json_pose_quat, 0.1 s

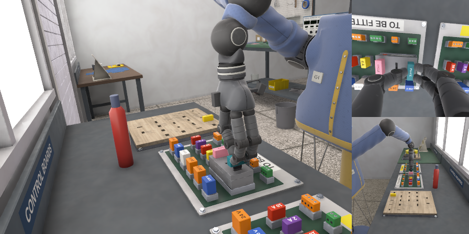R 675 298 1042, 0 3 -100, -6 100 3, 11, tips 0 -17 176, 15 16 178, -15 16 178. Base. Camera 932 838 1330, -21 -93 -30, -96 25 -11
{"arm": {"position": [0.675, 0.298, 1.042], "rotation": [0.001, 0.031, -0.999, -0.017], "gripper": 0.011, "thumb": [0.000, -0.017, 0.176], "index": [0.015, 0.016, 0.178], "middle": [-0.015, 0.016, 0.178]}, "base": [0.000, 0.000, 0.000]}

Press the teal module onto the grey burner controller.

{"arm": {"position": [0.674, 0.298, 1.041], "rotation": [0.002, 0.035, -0.999, -0.017], "gripper": 0.000, "thumb": [0.000, 0.009, 0.163], "index": [0.015, -0.004, 0.169], "middle": [-0.015, -0.004, 0.169]}}
